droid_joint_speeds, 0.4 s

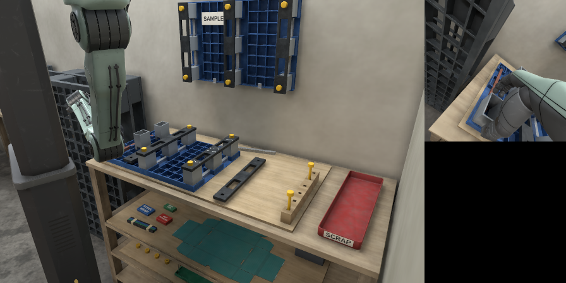R joints -90 19 91 -34 -94 61, 183 565 897, 0 0 -100, 93 37 0, 83, tips 19 5 149, 31 107 150, 8 107 150, -13 49 79. Torso joints 705. Base. Camera -136 -790 1447, 51 76 -40, 83 -56 -3

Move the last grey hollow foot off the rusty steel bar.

[0.00, -0.01, -0.05, 0.00, 0.05, 0.03, 0.60, 0.000, 0.029, 0.000, 0.000, -0.035, 0.000, 0.000, -0.035, 0.000, 0.000, 0.000, 0.000, 0.000, 0.000, 0.000, 0.000]
